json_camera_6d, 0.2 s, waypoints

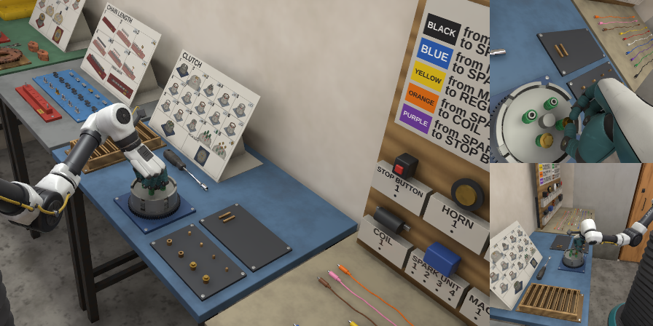R -261 68 1458, -14 80 59, 91 33 -23, 0, tips 18 36 107, 19 57 108, 7 45 63, -10 43 57, -22 42 51. Base. Camera 1852, 7 -82 -57
{"arm": {"position": [-0.261, 0.068, 1.458], "rotation": [0.381, -0.503, 0.776, 0.914, 0.330, -0.235], "gripper": 0.000, "thumb": [0.018, 0.036, 0.107], "index": [0.019, 0.057, 0.108], "middle": [0.007, 0.045, 0.063], "ring": [-0.010, 0.043, 0.057], "little": [-0.022, 0.042, 0.051]}, "base": [0.000, 0.000, 0.000]}

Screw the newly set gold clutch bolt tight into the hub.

{"arm": {"position": [-0.259, 0.070, 1.460], "rotation": [0.020, -0.566, 0.824, 0.989, 0.130, 0.066], "gripper": 0.002, "thumb": [0.017, 0.033, 0.107], "index": [0.019, 0.059, 0.108], "middle": [0.007, 0.045, 0.064], "ring": [-0.010, 0.043, 0.056], "little": [-0.022, 0.042, 0.052]}, "base": [0.000, 0.000, 0.000]}
